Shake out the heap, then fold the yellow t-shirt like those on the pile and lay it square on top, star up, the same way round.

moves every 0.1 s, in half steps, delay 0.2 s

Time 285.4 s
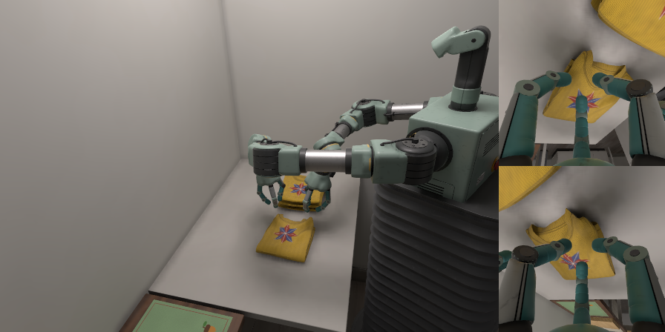C529 R543688510476597497528504404032t500476646i521512646m479512646e605622563 L510689525515598492580492560033t500524646i521488646m479487647e509610462

R496524476509508505500 L496522476496494491500
R498528475509508505500 L495526478496492491500
R497530477509508505500 L497528482497492488500
R499532481509508505500 L497530484497492488500
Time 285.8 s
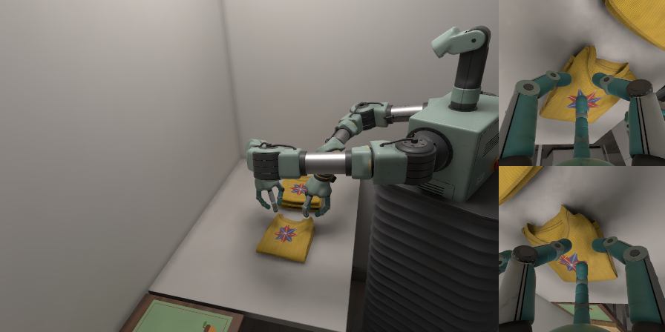C529 R542692507474597502524509403032t500476646i521512646m479512646e603623559 L509692521520597491577490562033t500524646i521488646m479487647e509612461

R499532487509510505500 L499530487497492488500
R502534490 L501532491
R502534495503504503500 L502532495
R503534497 L503534497
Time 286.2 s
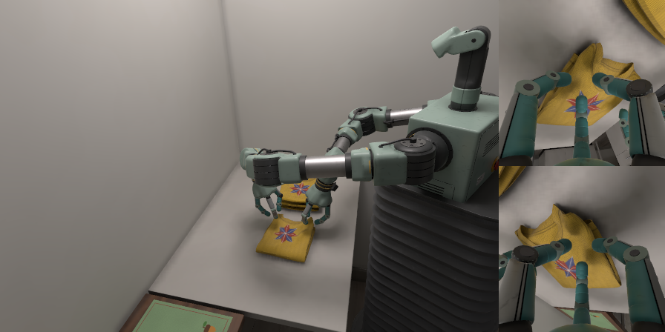C529 R541698504472596509518514403032t500476646i521512646m479512646e601626553 L509698519528596490573486566033t500524646i521488646m479487647e509616460

R501532497 L501532497500500500500
R503530497 L504532498
R503528497 L504528498
R504520498 L504518498
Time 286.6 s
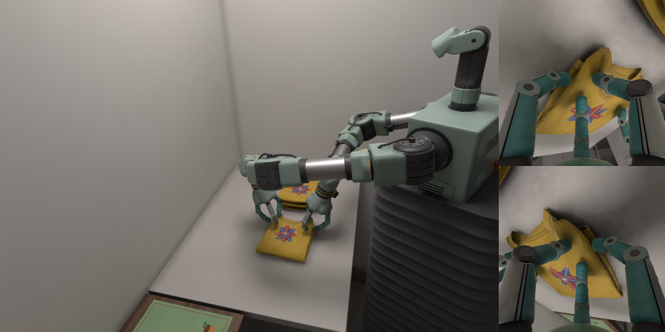C529 R541704503471595510517515403032t500476646i521512646m479512646e601631551 L508704518529595490573485567033t500524646i521488646m479487647e509620461

R503508501
hold
hold
Lt500500501
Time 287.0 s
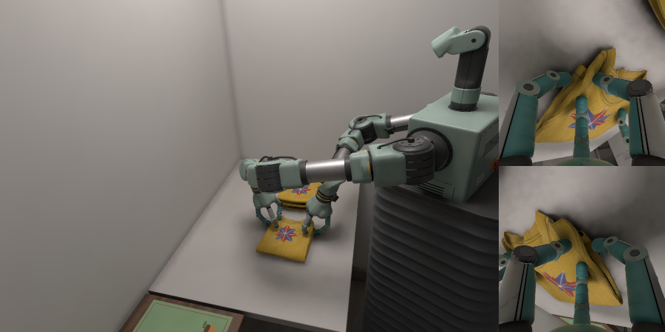C529 R541708503471595510517515403032t500476646i521512646m479512646e601633550 L509708518529595490573485567033t500524646i521488646m479487647e510623462

hold
L502498499
R502498499 L504500498
R502500499 L504502498
R500502500 L506502498
L504502498
R501502502 L504502498
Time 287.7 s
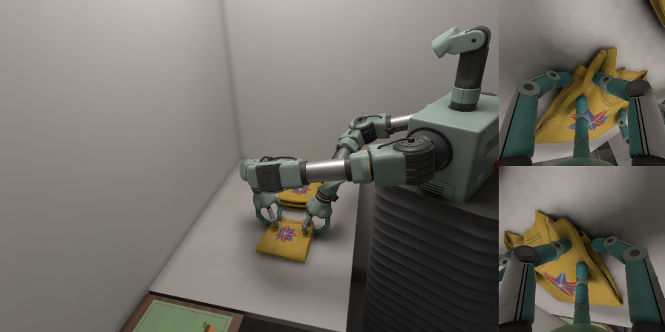C529 R541708503471595510517515403032t500476646i521512646m479512646e601634550 L509708518529595490573485567033t500524647i521488646m479487647e510623462

R503502501 L504502498t500500499m500501499
R503504501
Lm499500500
R500502500
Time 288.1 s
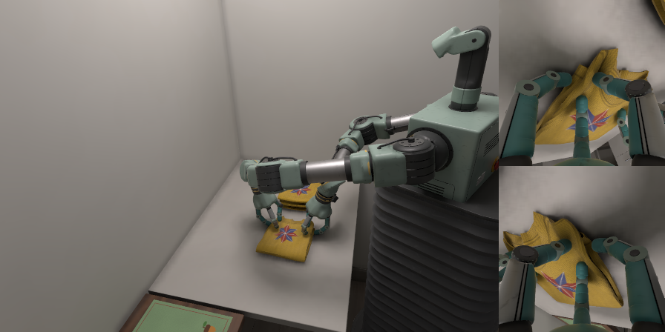C529 R541709503471595510517515403032t500476646i521512646m479512646e601634550 L509709518529595490573485567032t500524647i521488646m479488646e510623462

Ri501501501 Li501499501
Lt500498499i498501499m502501499
Ri502502501 Lt500495498i494504497m507504497
Ri502502502 Lt500494498i492505497m508505497
Lt500497500i496502499m504502499
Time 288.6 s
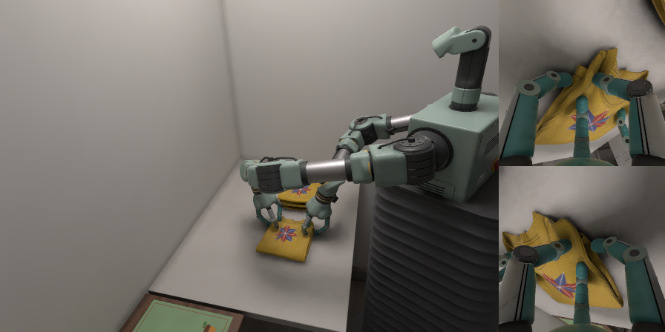C529 R541709503471595510517515403031t500476646i520511646m479512646e601634550 L509709518529595490573485567031t500524646i520489646m480489646e510623462

Rt500499501i502503502 Lt500501501i501499501m500500501
Rt500504500i497499501m504498500 L504500500t500498500i498501500m503501500
Rt500505500 Lt500492497i491505496m509505496
Rt500506499i496498500m504498500 L504502500t500488495i487508493m514508493
R503500501t500505500i496498500m504498500 Lt500488495i487508493m514508492
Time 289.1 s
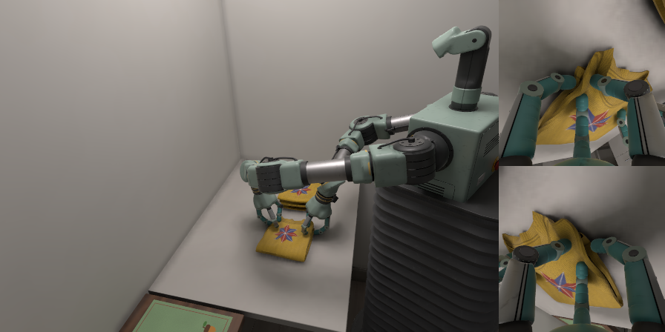C529 R541709503471595510517515403030t500477647i519511646m480512646e601634550 L509709518529595490573485567021t500520645i515491644m484491645e510623462

Rt500505500i496498500m504497500 Lt500488495i486508492m516509491
R503502501t500505500i496498500m505497500 L502500499t500486493i483509489m519510488
R503502501t500506500i496497500m505497500 Lt500484491i480511486m522511485
Rt500506499i496497500m506497499 L502502499t500481489i477513482m525512481
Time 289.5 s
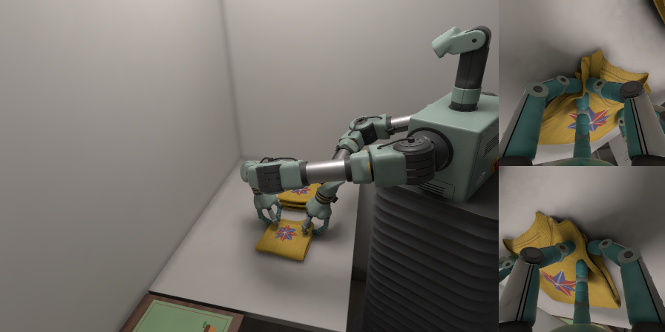C529 R541709503471595510517515403021t500482647i515509647m482510647e601634550 L509709518529595490573485567006t500512643i508496642m490496642e510624462

Rt500507499i495497500m503499499 Lt500479487i474514479m528514478
Rt500501499i495497500
Ri494496499 Lt500479487
Ri493495499 Li474515478
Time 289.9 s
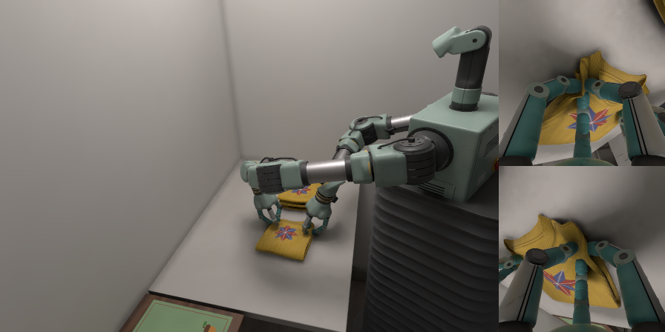C529 R541709503470595510517515403014t500486648i511507648m484508648e601634550 L509710518529595490573485567004t500511643i508496642m490497642e510624462

Ri493495498 L504502498t500479486
Ri492495498
Rt500505498i492495495m507497497
R503502501t500517491i478487483m522489487
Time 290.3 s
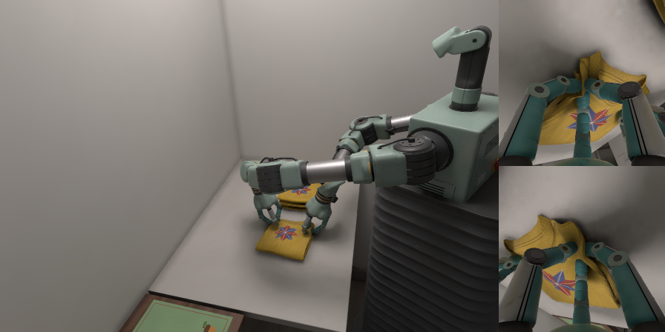C529 R541709503470595510517515403012t500485647i508505649m484508647e601635550 L509710518529595490573485567004t500511643i508496642m491497642e510624462

Rt500527483i467481469m533482475
Rt500530480i465479464m535482471
hold
Rm533483472
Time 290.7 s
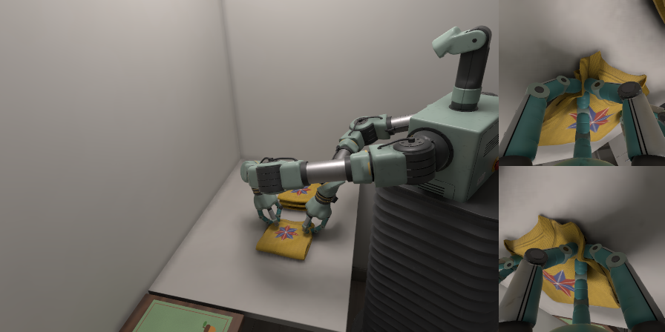C529 R541709503471595510517515403004t500487646i505503647m489505645e601635550 L509710518529595490573485567004t500511643i508496642m491497642e510624462

R503502501
hold
hold
hold
hold
hold
hold
hold
hold
hold
hold
hold
L502504499
hold
L502502499
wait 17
R504496500 L504496498
R504490500 L504488498
R504482500502500499500 L502480499
R504476500 L502474499502500499500
R504472498 L502470499t500483490i479512484m522510484
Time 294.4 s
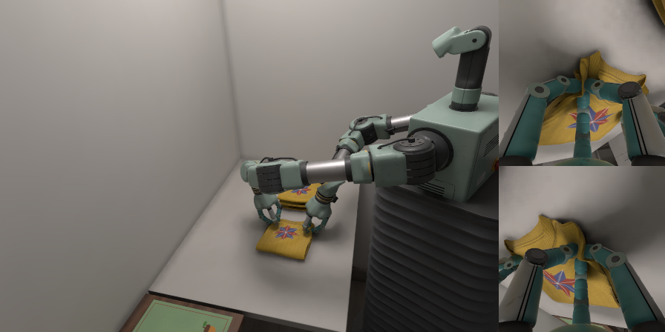C529 R541709503471595510517515403004t500488646i505503647m489505645e601634550 L509709518529595490573485567004t500511643i508496642m491497642e510624462

R504470498 L504468498t500489495i485508491m516507491
R504470498502500499500 L504468498502498499500t500493497i490505495m511504495
R503470501 L504468498504498500500i489506494
R503468501504500498500 L502468499506498500500t500492496m512505493
